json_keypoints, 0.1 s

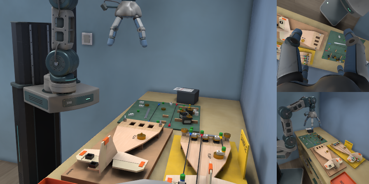R 448 88 1187, 0 0 -100, 0 100 0, 160, tips 0 -93 158, 93 0 158, 0 93 158, -93 0 158. Base. Camera 1252 -719 1254, -65 72 -24, 73 68 4
{"arm": {"points": [448.4, 88.5, 1306.6, 448.4, -1.7, 1186.6, 448.3, 178.7, 1186.6], "thumb": [0.0, -93.3, 157.6], "index": [93.1, 0.0, 157.6], "middle": [0.0, 93.1, 157.6], "ring": [-93.1, 0.0, 157.6]}, "base": [0.0, 0.0, 0.000]}

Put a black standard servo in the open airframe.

{"arm": {"points": [448.3, 88.6, 1306.6, 448.3, -1.6, 1186.6, 448.3, 178.8, 1186.6]}, "base": [13.9, 0.7, 0.117]}
